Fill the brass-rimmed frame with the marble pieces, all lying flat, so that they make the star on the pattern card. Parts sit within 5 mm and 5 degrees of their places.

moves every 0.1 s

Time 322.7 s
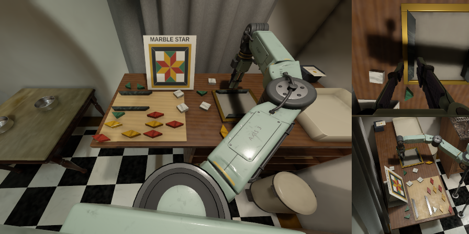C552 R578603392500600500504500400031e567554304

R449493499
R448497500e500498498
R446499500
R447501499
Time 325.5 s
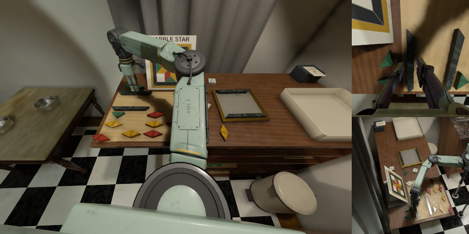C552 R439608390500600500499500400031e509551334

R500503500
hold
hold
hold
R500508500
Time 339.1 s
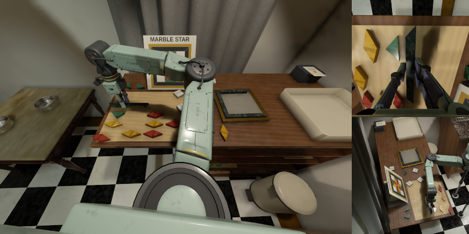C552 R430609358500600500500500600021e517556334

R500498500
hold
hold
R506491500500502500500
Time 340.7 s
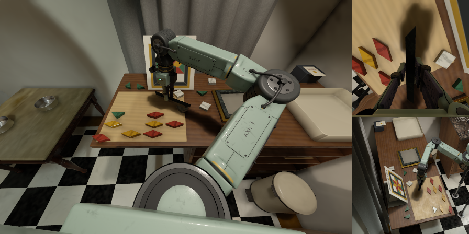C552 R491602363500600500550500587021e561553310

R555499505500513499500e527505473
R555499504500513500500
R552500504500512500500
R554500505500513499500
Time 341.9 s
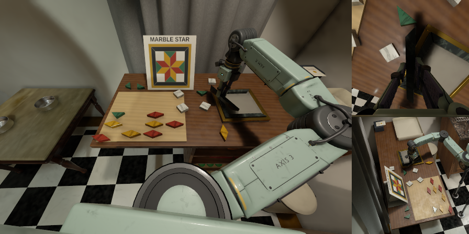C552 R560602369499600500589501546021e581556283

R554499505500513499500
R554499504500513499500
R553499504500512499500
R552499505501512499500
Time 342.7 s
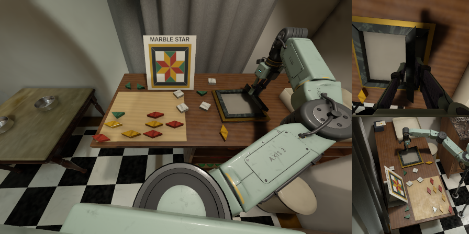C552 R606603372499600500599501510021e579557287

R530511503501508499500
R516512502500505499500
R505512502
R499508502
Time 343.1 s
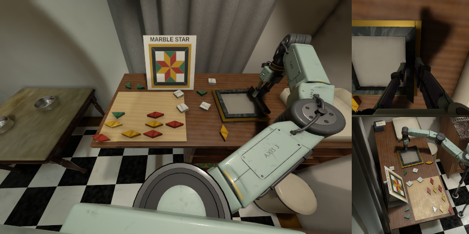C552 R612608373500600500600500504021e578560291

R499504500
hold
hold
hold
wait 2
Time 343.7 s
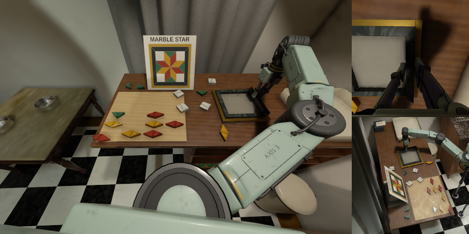C552 R612609373500600500600500504021e578561290

R500500501504500500500
R500502501507500500500
R500505499506501501500
R499508499
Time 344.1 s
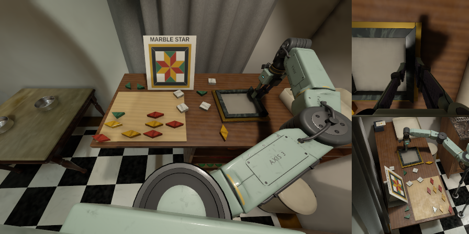C552 R612610373500600507600500504021e581562285

R500506499
R500503498
R500504498497500499500
R500506500493500499500
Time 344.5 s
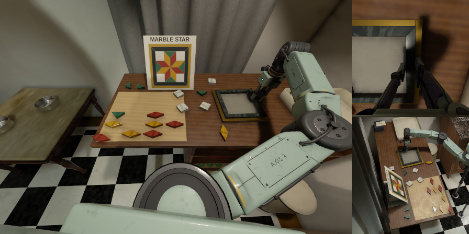C552 R612613373500600506600500504021e581563285

R501506502494499500500
R501503501497500500500
R501502500
hold
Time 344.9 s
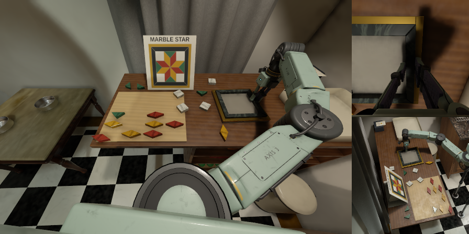C552 R612615373500600500600500504021e579563289

R501501501
hold
hold
R500500500500500500515
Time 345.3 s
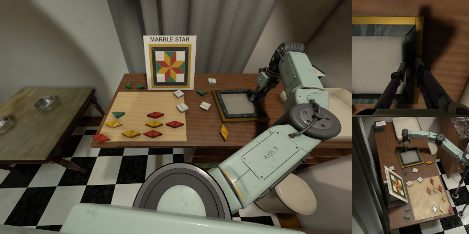C552 R612615373500600500600500504021e579564290

R500500500500500500506
hold
hold
R500499500500500500532
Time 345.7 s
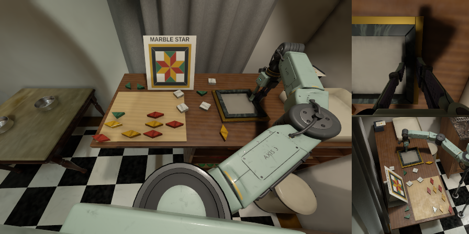C552 R612615373500600500600500504027e579564290

R498489500500501500500
R494479499500503500500
R479476497500507499500
R465480495500510500500
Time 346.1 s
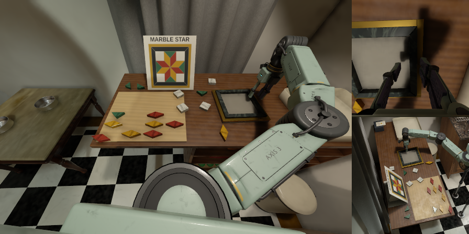C552 R608608373500600500600500498050e579560288

R455486494500511500500
R450493493500512501500
R448498493500513501500e506501488
R448500493499513501500e503500493
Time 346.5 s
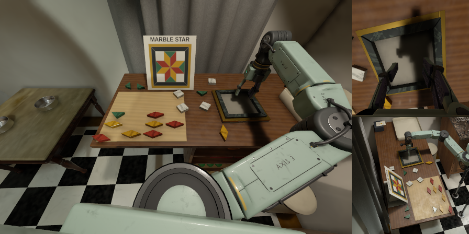C552 R587604370501600501598499481059e582557281

R447501494499512501500e501498495
R448500494500512501500
R446499493500512501500
R446500493500512501500
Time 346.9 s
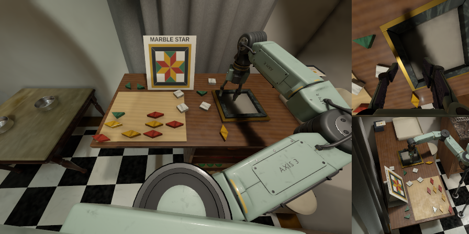C552 R564604367501600500593499463059e582555279

R449502494500512501500
R452503494499511501500
R460506495499510501500
R469511496500508501500
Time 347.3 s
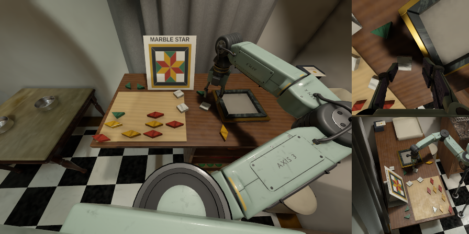C552 R544605365501600500586499448059e580553282

R483513498500505501500
R494512499
R500508500
R500505500
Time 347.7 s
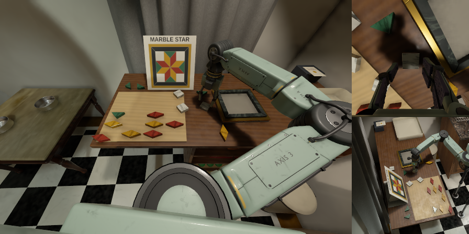C552 R540610364500600500583500445059e580555283

hold
hold
hold
R501507500
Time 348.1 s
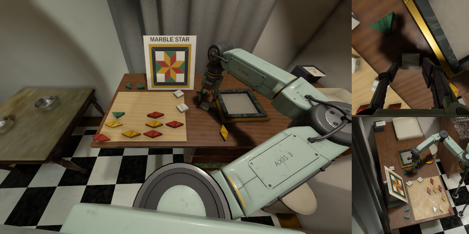C552 R540611364500600500583500445059e580555283

R501514500
R500517500
R500514500
R500510500
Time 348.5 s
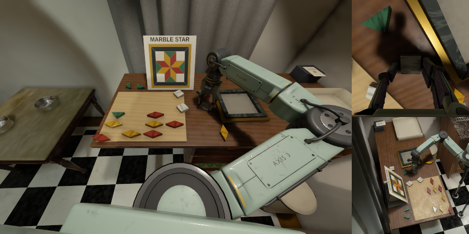C552 R540617364500600500583500445059e581558283

R500505500
R500502500
hold
R500500500500500500460
R500500500500500500460
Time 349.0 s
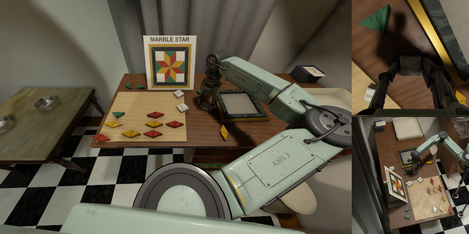C552 R540618364500600500583500445057e581558283

R500500500500500500460
R500500500500500500460
R500500500500500500490
R500500500500500500490
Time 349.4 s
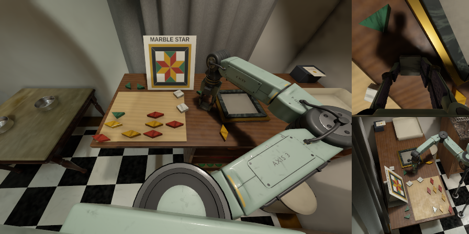C552 R540618364500600500583500445049e581558283

R500499500500500500490
R500493500
R500486500
R500482500
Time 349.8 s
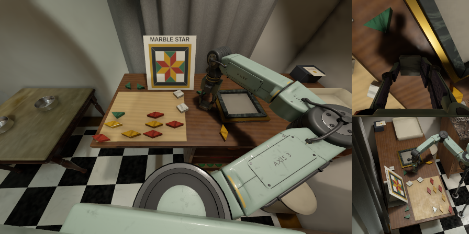C552 R540614364500600500583500445049e581557283

R500482500
R500487500
R500492500
hold
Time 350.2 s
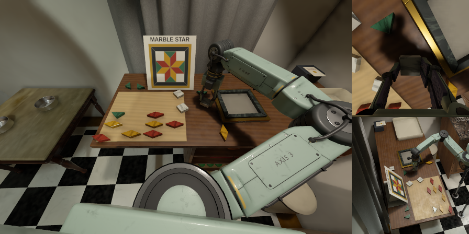C552 R540609364500600500583500445049e580554283

hold
hold
R505490498500495500500
R512481496500489500500
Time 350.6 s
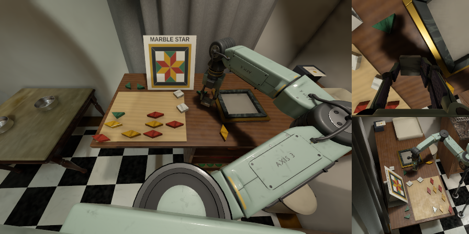C552 R541606363500600500586500449049e580554282

R523480492500486500500
R532487489500483500500
R538493487500482500500
R539497486500482500500e509509480
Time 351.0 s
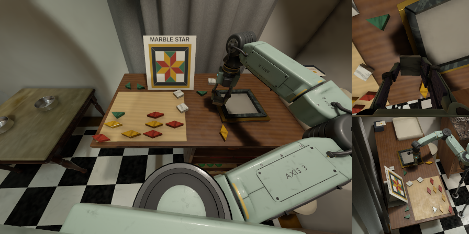C552 R555602359500600500596500473049e583553275

R539500486500482500500
R537503487500482500500
R533507489499483499500
R527511491499485499500
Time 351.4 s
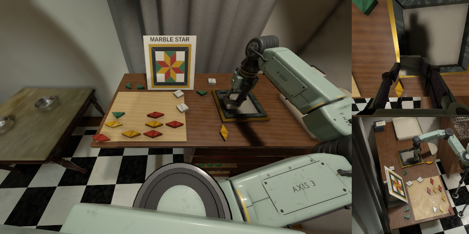C552 R570604353500600500600500498049e586558267

R516513494500491500500
R505512498500497500500
R500508500500499499500
R499505500
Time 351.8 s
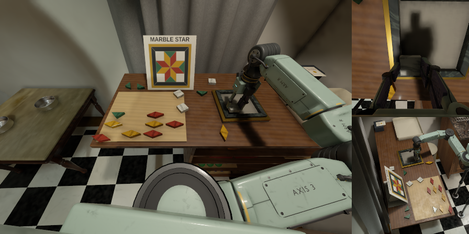C552 R573608352500600500600500504049e587561264

hold
hold
hold
R501502500
R501505500
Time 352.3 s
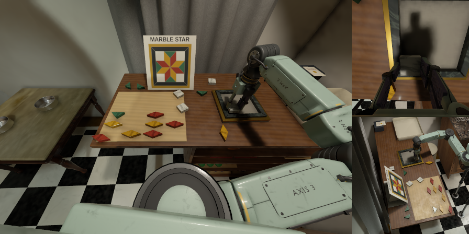C552 R573609352500600500600500504049e587561264

R500506500
R500506500
R499506498
R499506497
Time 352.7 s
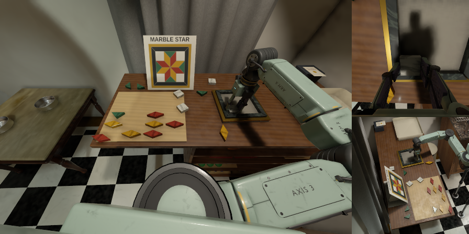C552 R573612352500600500600500504049e588562264

R499505498
R499504499
hold
R500502499
hold
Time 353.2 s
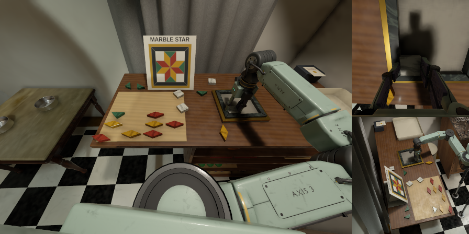C552 R573613352500600500600500504049e588563263

hold
R500502499500500500515
R500502499500500500506
hold
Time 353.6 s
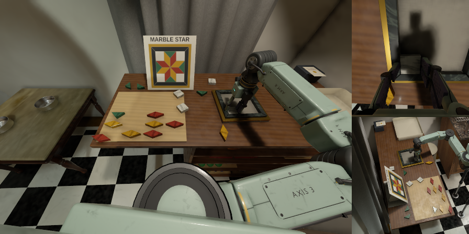C552 R573613352500600501600500504054e588563263

hold
R498495500499499500504
R494484501499496500500
R483476502500494500500
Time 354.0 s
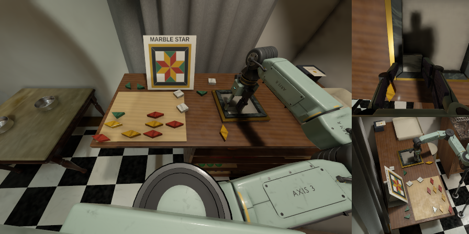C552 R571609352499600500600501507059e588562264

R469476503500492499500
R456482505500490500500
R450489506500489500500
R446494506500488500500
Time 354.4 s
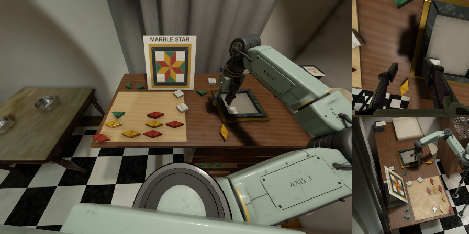C552 R552602354500600500597500522059e585557270

R445498507500488500500
R445500507500489501500e490500529
R444500506500489501500e487501533
R447501506500489500500
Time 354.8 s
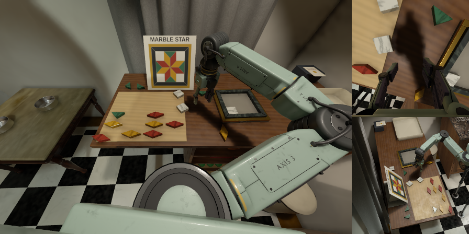C552 R528602357500600500592500539059e581556282

R448501506500489500500
R453504505500490501500
R460508504500491501500
R474511503500494501500
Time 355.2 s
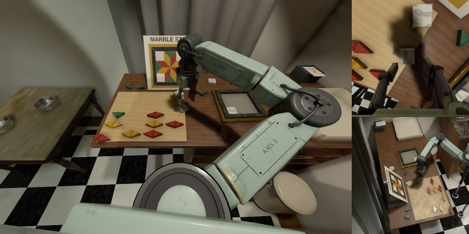C552 R509604359500600500586500551059e574555295

R487513502500496501500
R496511501
R500507500
hold
